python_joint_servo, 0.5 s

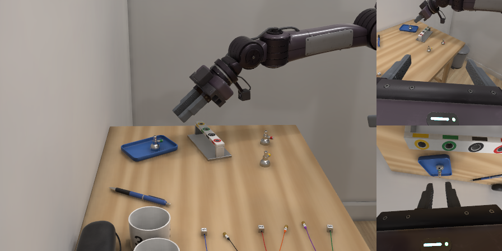R joints 20 -6 -22 68 -5 -37 -5, 663 30 86, 70 34 -64, -51 86 -10, 23. L joints -19 105 -75 130 53 26 -135, 257 252 195, 64 -68 -36, -73 -68 0, 110. Torso joints 825. Camera 546 1076 517, 9 -91 -40, -100 -10 1
right.servo_j([0.343, -0.104, -0.389, 1.184, -0.079, -0.653, -0.087])
right.gripper.move(0.023)
left.servo_j([-0.337, 1.838, -1.304, 2.275, 0.918, 0.455, -2.357])
left.gripper.move(0.110)
torso.move(0.825)

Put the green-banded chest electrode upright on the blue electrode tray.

right.servo_j([0.280, -0.078, -0.385, 1.337, -0.094, -0.737, -0.079])
left.servo_j([-0.336, 1.838, -1.303, 2.273, 0.917, 0.454, -2.355])
